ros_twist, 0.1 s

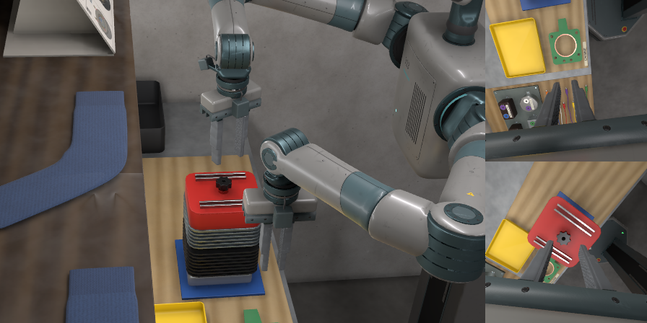R 535 -5 356, 0 0 -100, -89 -45 0, 50. L 496 337 340, 0 0 -100, -100 0 0, 22. Base. Camera 796 1455 1394, -16 -80 -58, -99 15 6

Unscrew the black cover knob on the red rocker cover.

right_twist: {linear: {x: 0.015, y: 0.001, z: -0.109}, angular: {x: 0.00, y: 0.00, z: -0.46}}
right_gripper: {position: 0.050}
left_twist: {linear: {x: 0.000, y: 0.000, z: 0.000}, angular: {x: 0.00, y: 0.00, z: 0.00}}
left_gripper: {position: 0.022}
cmd_vel: {linear: {x: 0.000, y: 0.000}, angular: {z: 0.00}}
